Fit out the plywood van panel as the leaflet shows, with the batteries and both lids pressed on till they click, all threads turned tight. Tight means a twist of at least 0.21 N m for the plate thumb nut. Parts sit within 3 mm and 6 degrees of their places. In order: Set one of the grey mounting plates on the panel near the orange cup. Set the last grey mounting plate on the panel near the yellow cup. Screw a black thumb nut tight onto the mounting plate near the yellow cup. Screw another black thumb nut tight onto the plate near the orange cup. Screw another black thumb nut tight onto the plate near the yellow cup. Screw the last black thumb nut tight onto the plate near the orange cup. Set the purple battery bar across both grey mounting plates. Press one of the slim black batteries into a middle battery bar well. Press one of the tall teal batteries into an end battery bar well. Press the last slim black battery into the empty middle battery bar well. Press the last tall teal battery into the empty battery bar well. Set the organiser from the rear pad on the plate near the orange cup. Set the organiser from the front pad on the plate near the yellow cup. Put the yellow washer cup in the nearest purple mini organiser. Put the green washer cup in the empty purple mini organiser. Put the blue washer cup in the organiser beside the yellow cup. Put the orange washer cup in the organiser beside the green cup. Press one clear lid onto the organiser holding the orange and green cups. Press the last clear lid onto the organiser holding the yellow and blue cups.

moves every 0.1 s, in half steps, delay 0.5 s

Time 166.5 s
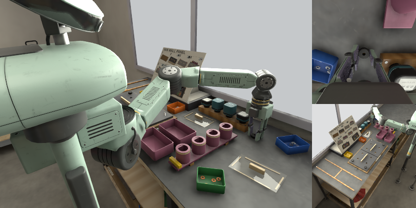C524 R600623423500600500445500584028e511559435

R500468500
R496432502499496498500
R481406510500486500500
R464402522500474500500
R442408533500458500500e448470516
R424420541500446500500e431476523
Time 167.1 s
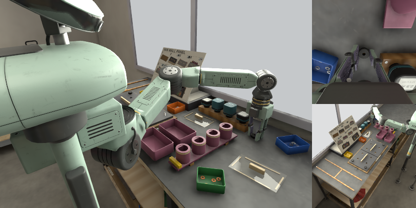C524 R600622423499600500445500584028e511558435

R416448547499440503500e424486526
R416472547499438503500e423498529
R417494546499438503500e417500525
R414502548498438501500
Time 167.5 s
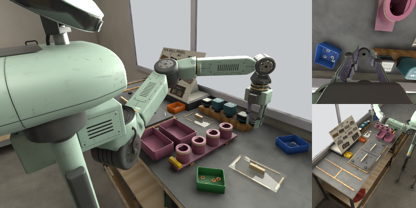C524 R595602426501600500434500575028e503548435

R416506547498440501500
R414506548499438503500e418514516
R416508547501438502500e421520514
R416510547501438502500
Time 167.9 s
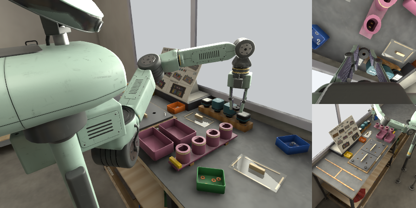C524 R576592436501600500407500538028e485546441

R416510547500440500500
R416510547498440501500
R416510547498438501500e425500488
R416510547501438502500e429522496
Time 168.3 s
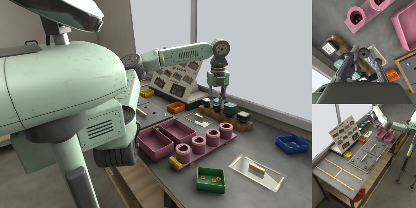C524 R557593446501600500400501492028e466548444

R417510546501440502500e434524493
R416510549500440500500
R414512548500438500500
R416518547500440500500
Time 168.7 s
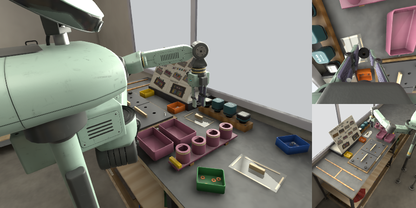C524 R539595456500600500415500448028e448547441

R427530542499446503500
R437542536499454503500
R461544521500472500500
R479542511502486499500
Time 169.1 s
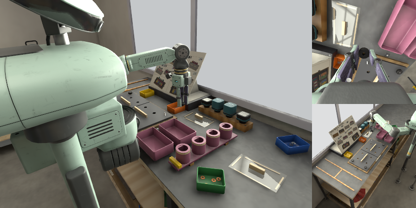C524 R520598466501600500447500415028e433549438

R493526505502494499500
hold
hold
hold
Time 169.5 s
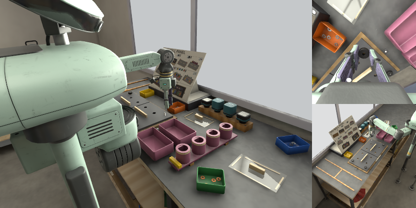C524 R505605474500600499483499402028e424551434

R500500500
hold
R500504500
R500508500
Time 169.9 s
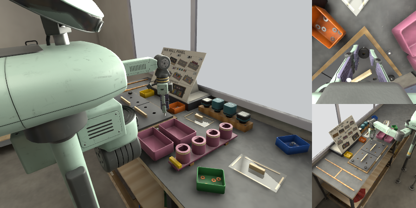C524 R503610475500600500487500401028e423553434

R498510501
R498510501
R500510500
R500510500
R500510500
R500510500
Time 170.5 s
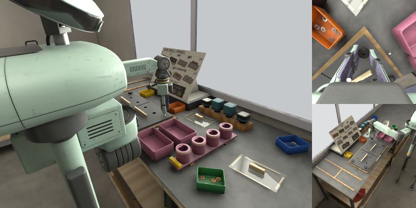C524 R503611475500600500486500401028e422553434

R500508500
R500508500
R500506500
R500502500
